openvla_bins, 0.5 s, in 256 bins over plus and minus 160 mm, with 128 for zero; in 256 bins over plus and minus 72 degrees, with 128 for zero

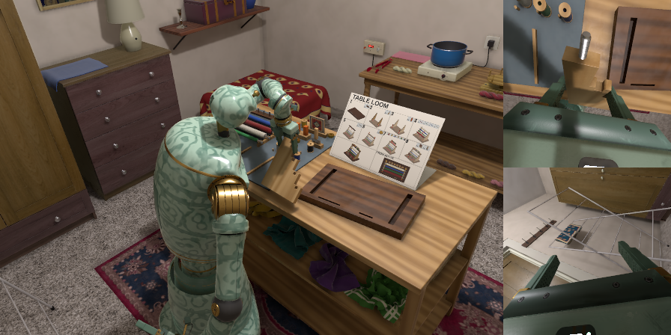R -377 542 1314, -89 -45 6, -17 44 88, 110. L 144 -83 1533, 19 75 64, 66 39 -64, 72. Base. Camera 1767, -7 -83 -56

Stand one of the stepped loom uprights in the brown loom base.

128 128 128 128 128 129 255 128 128 128 127 128 128 142 123 130 101
